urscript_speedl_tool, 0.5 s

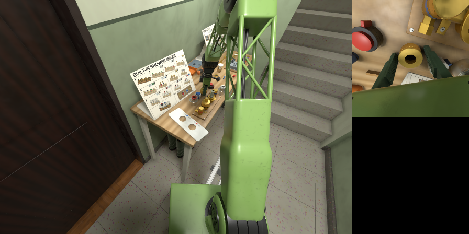R 212 635 806, 0 100 0, -9 0 -100, 64. Camera 641, 0 75 66, 100 0 0

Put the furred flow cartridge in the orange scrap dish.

speedl(in_tool([0.006, 0.015, -0.091, 0.00, 0.00, 0.09]), a=5)
rq_move(98)
